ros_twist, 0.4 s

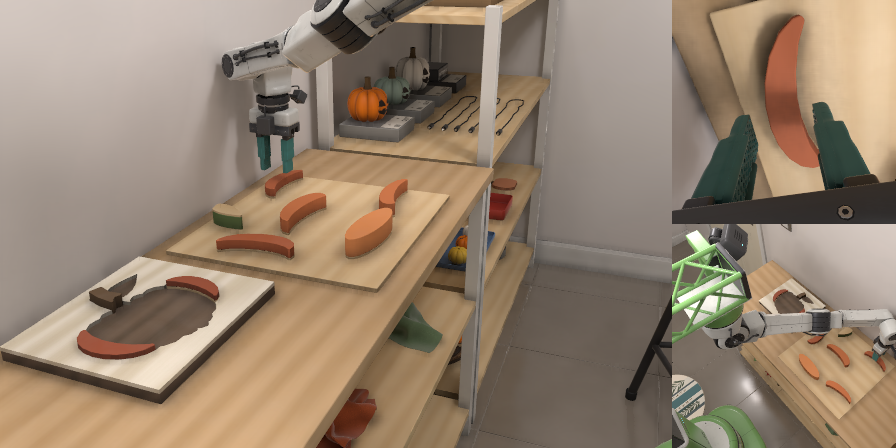R 916 -233 61, 0 0 -100, -100 -5 0, 44. Base. Camera 105 981 540, 44 -81 -39, -88 -47 -2

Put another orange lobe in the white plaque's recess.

twist: {linear: {x: 0.006, y: 0.001, z: -0.045}, angular: {x: -0.01, y: -0.01, z: 0.01}}
gripper: {position: 0.004}
cmd_vel: {linear: {x: 0.000, y: 0.000}, angular: {z: 0.000}}
